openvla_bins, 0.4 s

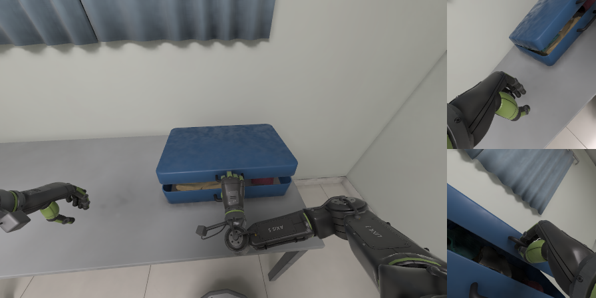R 7 116 623, -8 -19 98, -3 -98 -19, 0, tips 14 49 120, 22 49 124, 4 50 124, -12 45 121, -28 56 110. L -416 179 462, 0 75 67, -22 65 -73, 26, tips 15 -26 125, 21 -67 126, 4 -67 126, -13 -67 121, -28 -69 109. Base. Head -7 42. Camera 1432, 0 -74 -67

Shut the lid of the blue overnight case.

128 136 135 131 128 128 0 127 128 128 128 128 128 128 128 128 128 128 128 128 128 128 128 128 128 128 128 128 70 128 128 128 128 128 128 128 128 128 128 128 128 128 128 128 128 128 128 128 128
